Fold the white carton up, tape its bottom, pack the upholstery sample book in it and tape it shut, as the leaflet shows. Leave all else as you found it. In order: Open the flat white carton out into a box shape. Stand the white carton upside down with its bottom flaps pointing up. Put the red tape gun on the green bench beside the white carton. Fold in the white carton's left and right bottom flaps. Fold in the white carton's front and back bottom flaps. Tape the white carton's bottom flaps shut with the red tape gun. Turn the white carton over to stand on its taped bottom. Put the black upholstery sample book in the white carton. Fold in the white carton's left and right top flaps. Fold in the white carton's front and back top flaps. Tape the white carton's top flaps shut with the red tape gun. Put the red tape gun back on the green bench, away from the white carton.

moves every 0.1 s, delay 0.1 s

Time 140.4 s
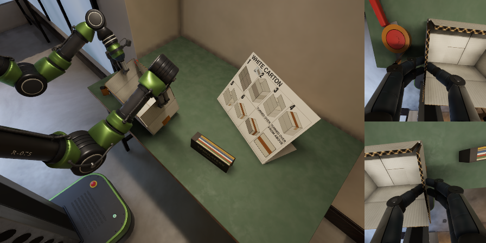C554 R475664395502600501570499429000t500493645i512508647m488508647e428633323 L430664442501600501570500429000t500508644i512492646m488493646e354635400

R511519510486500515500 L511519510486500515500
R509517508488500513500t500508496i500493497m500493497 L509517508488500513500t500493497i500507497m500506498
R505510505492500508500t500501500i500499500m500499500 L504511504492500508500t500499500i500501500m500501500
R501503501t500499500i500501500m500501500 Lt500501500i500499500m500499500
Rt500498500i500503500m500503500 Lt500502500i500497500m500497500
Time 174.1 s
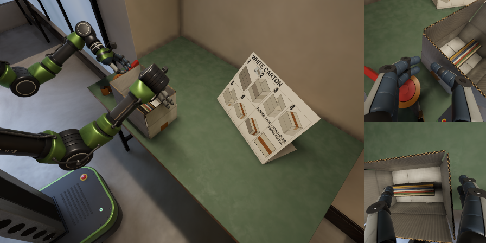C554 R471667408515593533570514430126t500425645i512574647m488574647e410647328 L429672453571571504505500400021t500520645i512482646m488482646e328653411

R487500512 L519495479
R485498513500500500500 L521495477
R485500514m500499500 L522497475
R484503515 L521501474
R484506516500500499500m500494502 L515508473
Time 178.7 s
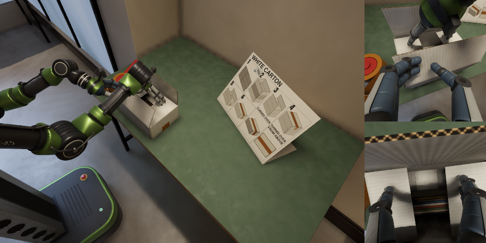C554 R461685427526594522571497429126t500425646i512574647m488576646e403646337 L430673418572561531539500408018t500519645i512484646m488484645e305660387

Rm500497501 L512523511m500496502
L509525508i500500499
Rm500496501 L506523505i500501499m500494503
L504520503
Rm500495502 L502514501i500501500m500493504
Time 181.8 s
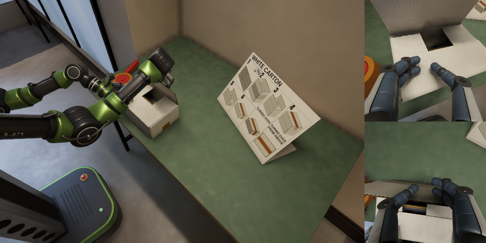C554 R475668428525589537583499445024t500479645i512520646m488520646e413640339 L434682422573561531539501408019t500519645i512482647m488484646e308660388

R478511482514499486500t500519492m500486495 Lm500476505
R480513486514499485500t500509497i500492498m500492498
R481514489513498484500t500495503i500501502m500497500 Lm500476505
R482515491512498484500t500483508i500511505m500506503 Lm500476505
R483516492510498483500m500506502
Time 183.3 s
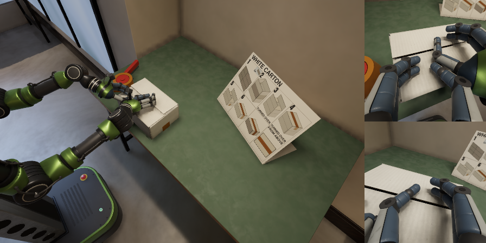C554 R459683419562523575578470445020t500481646i512518647m488518646e378659306 L434682421573561531539501408020t500519645i512482647m488482647e308660388

R500506501
hold
hold
L491495513
L482481523t500501500i500499500m500475504
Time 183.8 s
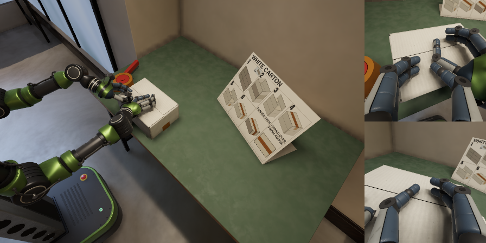C554 R459683419562519576577470444020t500480646i512518647m488518646e378659306 L434681422573561531539501408023t500519645i512482647m488476649e308660388

L479472532496497504500
L483470536494494507500t500503500i500497500m500505498
L488479539491491510500t500503500i500497500m500517496
L491489541489489512500i500497499m500493497
L493496542488488513500t500503500i500497500m500510497
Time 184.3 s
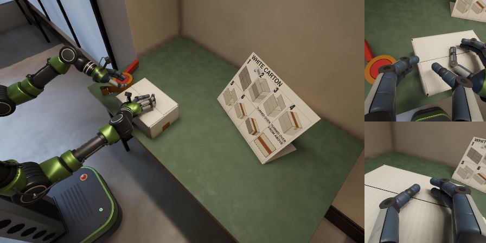C554 R459684419562519576578470445020t500481645i512518647m488518646e378660306 L427672438563571531547496412031t500522645i512479647m488469648e313659393

L493500542488487514500t500504500i500495500m500505498
L493503541488487514500t500504500
L493505541488486514500t500505500i500495500m500502499
L493507541488486513500
L493508541488486513500t500504500i500496500m500497500
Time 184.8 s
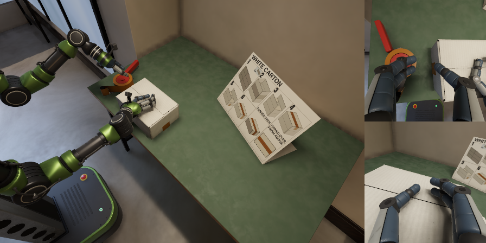C554 R459684419561519576578470445020t500481645i512518647m488518646e378659306 L423674456541587526565492424038t500528646i512473647m488473647e325655404

L493510541488486513500
L494511541489486513500t500504500i500496500m500496500
L494513541489486512500
L494515541489486512500t500504500i500496500m500496500
Rt500496500 L493517541488486512500
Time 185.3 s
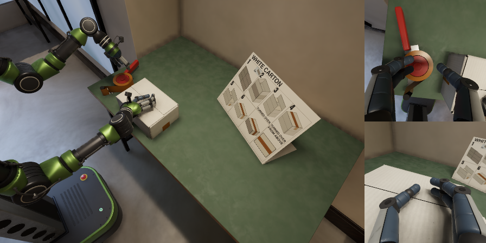C554 R459684419561519576578470445020t500481645i512518647m488518646e378659306 L420679474519597516581493441047t500533646i512469647m488469647e335648417

L493519541488486512500t500504500i500496500m500496500
L494523540489486511500
Rt500496501 L494526538490486511500
L496519526493490508500
L497509513
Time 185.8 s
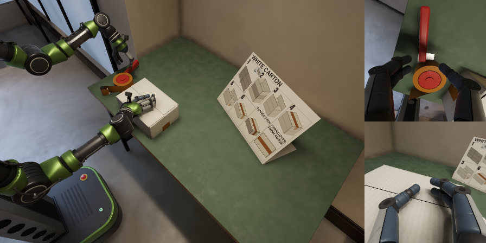C554 R459684419561519576578470445020t500481645i512518647m488518646e378659306 L417689490501600501591500459054t500536646i512465647m488465646e343637432

hold
Rt500495502
L500500499
L500503499499500500500
L500520499495501502500
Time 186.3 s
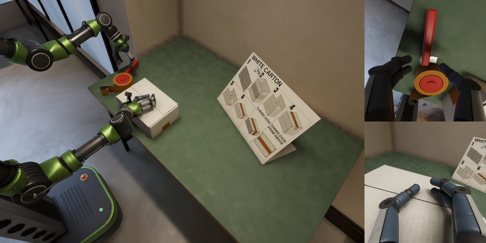C554 R459683419562519576578470445020t500481646i512518647m488518646e378659306 L416690491500600500592500461054t500537646i512465647m488465646e343636433

L499536499491501504500
Rt500496501 L498542498492500504500
L498535499495500502500
L499521499
hold
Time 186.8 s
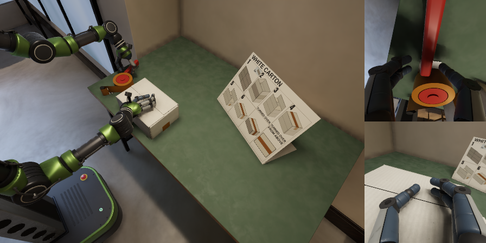C554 R459684419562519576578470445020t500481646i512518647m488518646e378659306 L416704490496599490592500460055t500537646i512465647m488465646e348629439

hold
Lt500496500i500504500m500504500
Lt500495500i500505500m500505500
Lt500495500i500505500
Lt500495500i500505500m500505500
Lt500495500i500505500m500505500
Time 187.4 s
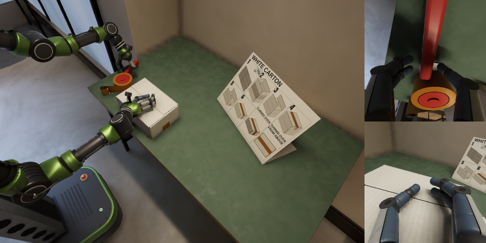C554 R459684419562519576578470445020t500481646i512518647m488518646e378659306 L416705490496599490592500460046t500532646i512469647m488469647e348629439

Lt500495500i500505500m500505500
Lt500495500i500505500m500505500
Lt500495500i500505500m500505500
Lt500495500i500505500m500505500
Lt500495500i500505500m500505500
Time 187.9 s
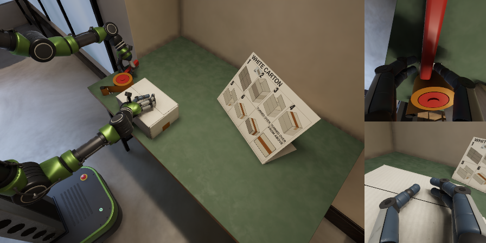C554 R459684419562519576578470445020t500481646i512518647m488518646e378659306 L416705490496599491592500460033t500525646i512476647m488476647e348629439

Lt500495500i500505500m500505500
Lt500495500i500505500m500505500
Lt500499500i500505500m500505500
Lt500501500i500505500m500505500
Lt500498500i500501500m500501500
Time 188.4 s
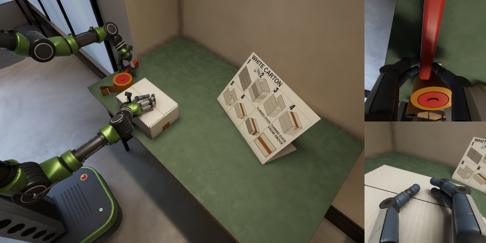C554 R459684419562519576578470445020t500481646i512518647m488518646e378659306 L416705490496599491592500460020t500520646i512483647m488483647e348629439

Lt500489496i500506497m500506497
L500500499t500480492i500512495m500511495
Lt500475488i500517493m500517493
Lt500477489i500517493
Lt500478490
L499497499501500500500
L498486496504500498500m500517493
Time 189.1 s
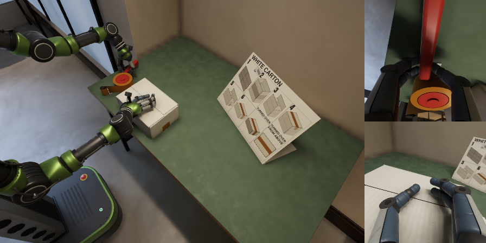C554 R459684419562519576578470445020t500481646i512518647m488518646e378660306 L416705490496599491592500460016t500517645i512484646m488484646e348629438

L497472492508500496500
L495461487511500494500
L492453482514500493500
L489448476515500493500
L487447471516500493500
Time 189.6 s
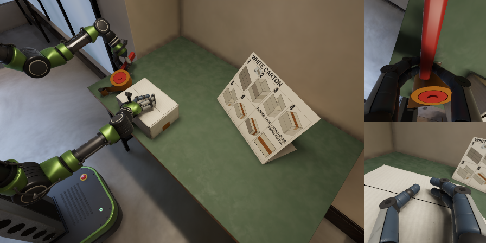C554 R459684419562519576578470445020t500481645i512518647m488518646e378660306 L414689485504600508592500460016t500517645i512484646m488484646e337644424

L485450467517500493500
L483455462517500493500
L482459459517500492500
L481464456516500492500
L480470456516500492500
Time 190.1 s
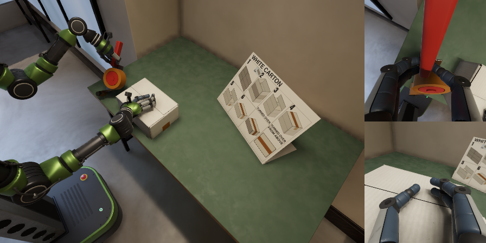C554 R459684419562519576578470445020t500481645i512518647m488518646e378659306 L408672471514594532592500460016t500517645i512485645m488484646e327654409

L481477459517500492500
L483482462518500492500
L484481464519500492500
L484478464519500491500
L484473465519500491500
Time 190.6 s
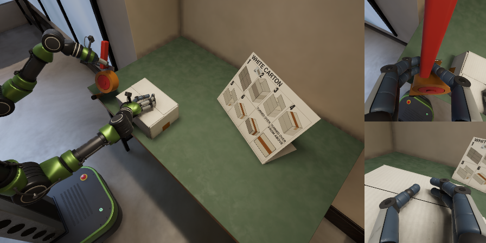C554 R459684419562519576578470445020t500481646i512518647m488518646e378659306 L400661452525577559592500460016t500517645i512485645m488484646e305660387

L489469467517501491500
L502462473513503491500
L517456478508505491500
L531454482505507491500
L538454483503508491500
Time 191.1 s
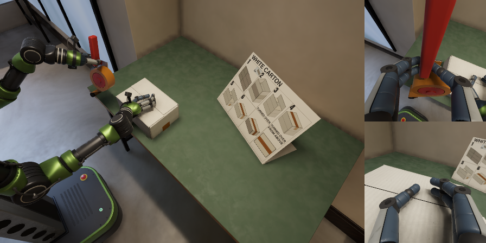C554 R459683419562519576578470445020t500481646i512518647m488518646e378659306 L403644441538560570589496456016t500517645i512485646m488484646e299660385

L543457483503509490500
L544458482502510490500
L546461482502510489500
L547463481502510488500
L549466480503510488500
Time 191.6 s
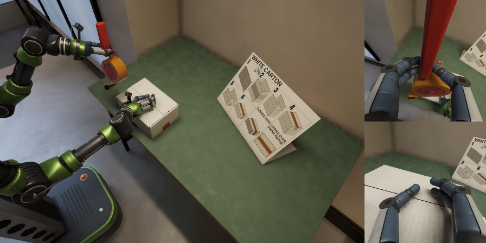C554 R459684419562519576578470445020t500481646i512518647m488518646e378659306 L423626433555550566581485443016t500517645i512485646m488483646e316659389

L551470479503510487500
L553477479502510487500i500516494m500518492
L548485481502510488500
L532492487501507492500
hold
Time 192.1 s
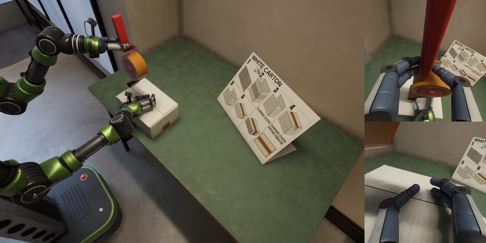C554 R459684419562519576578470445020t500480646i512518647m488518646e378659306 L445617425571537559569476432016t500517645i512484646m488483646e328656391

hold
hold
hold
L499499501500500499500
L499499500
L509501490
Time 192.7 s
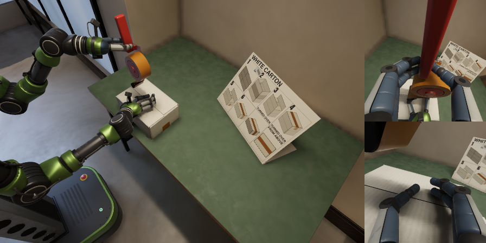C554 R459684419562519576578470445020t500480646i512518647m488518646e378659306 L445617425573536559568475431016t500517645i512485646m488483646e328656391

L522503476
L534504464501500500500
L539504458
L540504457501500500500
Rt500497500 L540504458501500500500
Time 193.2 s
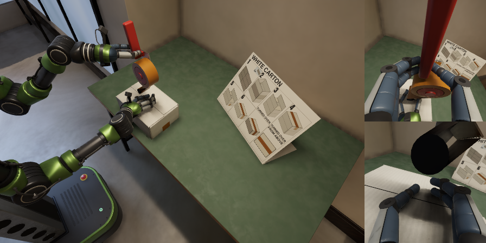C554 R459684419562519576578470445020t500480646i512518647m488518646e378659306 L457619413572536559568476431016t500517645i512484646m488483646e337653387

L539504458
L539504458501500500500
Rt500497501 L537506459501501500500
L535509462501501501500
L527520470
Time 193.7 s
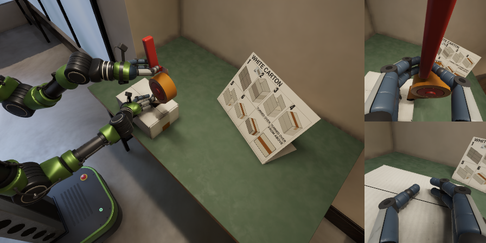C554 R459684419562519576578470445021t500480645i512518647m488518646e378659306 L475621395572535560569478431016t500517645i512484646m488483646e349647380

L519532479500500500500
Rt500498501 L510545488
L505551495
L496553503498500497500
L488550510495500495500
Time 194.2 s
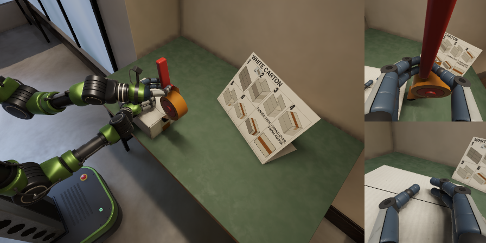C554 R459684419562519576578470445020t500481645i512518647m488518646e378659306 L482638387571535561569479431016t500517645i512484646m488483646e348648379

Rt500498501 L482537515
L482521515498500498500
L484507513501500501500
L486501512503499503500t500479491m500520492
L488500511506498506500
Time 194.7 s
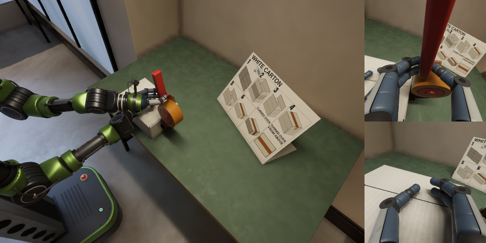C554 R459684419562519576578470445020t500481646i512518647m488518646e378659306 L476651393572535560569475432016t500517645i512484646m488484646e339652381

L491499509510497510500
L493499506513497514500
L495499505515496515500i500519492m500516492
L494498505511497512500
L493496506506498506500i500522491m500515493
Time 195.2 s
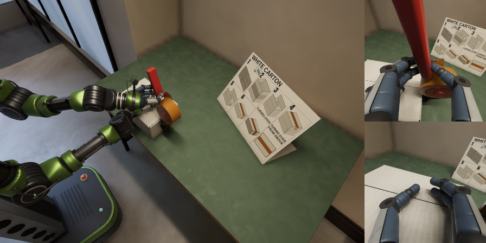C554 R459684419562519576578470445020t500481646i512518647m488518646e378659306 L473651396564536568574496433017t500517645i512480648m488486646e341651380

Rt500498500 L492493508501499501500
L492491509499499499500i500524489
L492491510499499498500
L492492509499500498500
L491492509499500498500
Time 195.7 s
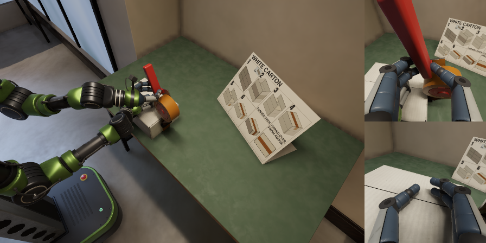C554 R459684419562519576578470445020t500480645i512518647m488518646e378659306 L471648398563536569575495434017t500517645i512479648m488486646e339652381

L491492510498500498500
L491492510498499498500
L492493510498500498500
Rt500499501 L492492509498500498500
L492491509498500497500t500480492i500526489m500514494
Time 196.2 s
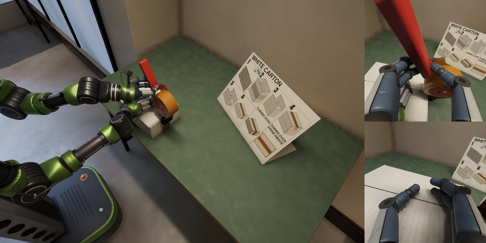C554 R459684419562519576578470445020t500480645i512518647m488518646e378659306 L468645402565536566574487434018t500517645i512479648m488486646e336654383

L492490508497500497500
L492489508497501497500
L490491509497501497500
L489494511497501496500
L488498512497501497500
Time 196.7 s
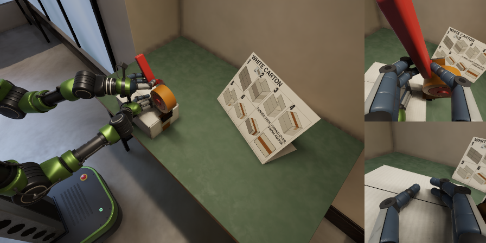C554 R459684419562519576578470445020t500481646i512518647m488518646e378659306 L465641405568536563572478435017t500517645i512480648m488486646e332655384

Rt500498500 L487499513498500498500
L487501513499500499500
L487502513499500499500
L488504511499500499500
L488503511499500499500
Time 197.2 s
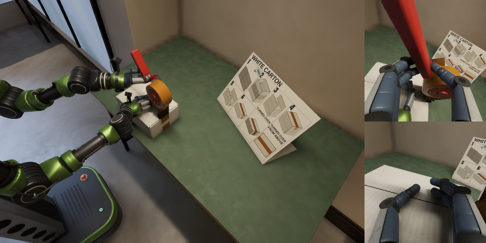C554 R459684419562519576578470445020t500481645i512518647m488518646e378659306 L460641409570536562571472435017t500517645i512480648m488486646e328656386

L491503509
hold
hold
Li500526488
L499501500
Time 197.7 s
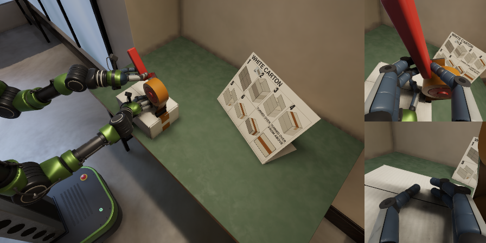C554 R459684419562519576578470445020t500481645i512518647m488518646e378659306 L457641412571535561570469436017t500517645i512480648m488486646e325657386

hold
R500499500499500499500
R499491498
R495487489
R490488476
R486493464t500501500
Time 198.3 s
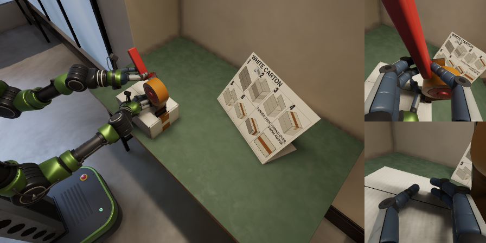C554 R458681416562520576578469445021t500479646i512518647m488518646e375660303 L458641413571535561570469436017t500517645i512480648m488486646e325657386

R484496459
R486500461
R488504467
R493511476 Lt500481492i500527487m500513494
R496517485
